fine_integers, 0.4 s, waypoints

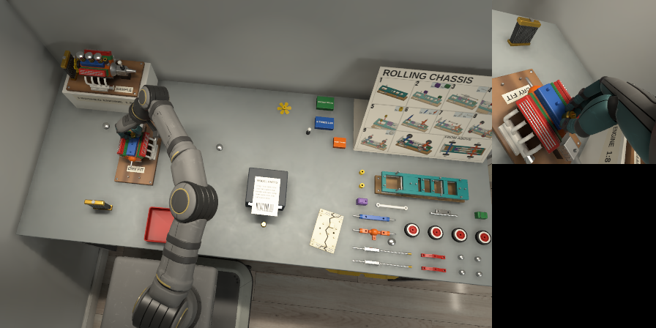R 531 203 105, 1 2 -100, -26 96 2, 11, tips 12 27 104, 18 51 106, 3 51 105. Base. Camera 136 -186 1153, 31 3 -95, 11 -99 0
53144,20298,10516,-4165,31050,274,1134,1247,2721,10432,1754,5094,10569,282,5134,10540,0,0,0

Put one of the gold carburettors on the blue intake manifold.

53122,20314,12016,-4180,31136,415,1993,1244,2370,10409,1758,5633,10525,281,5548,10513,-6,10,-3
